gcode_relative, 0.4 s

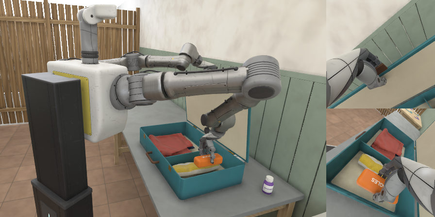R 399 -396 150, -16 -16 -97, 56 80 -22, 48, tips 12 10 134, 25 74 135, 6 75 136, -11 74 132. L 656 -284 471, 24 -15 -96, -80 53 -28, 25, tips 15 -31 134, 25 -72 135, 7 -72 135, -11 -72 132. Base. Camera -488 -707 685, 80 52 -30, 56 -83 5

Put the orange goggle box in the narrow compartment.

T1 G91 G1 X-5.9 Y23.9 Z-34.7 A-0.3 B0.4 C1.3 S33.1
T1 M100 (thumb) 0.0 0.0 1.0
T2 G91 G1 X0.0 Y0.0 Z0.0 A0.0 B0.0 C0.0 S25.3
T2 M100 (thumb) -0.1 1.5 -0.4
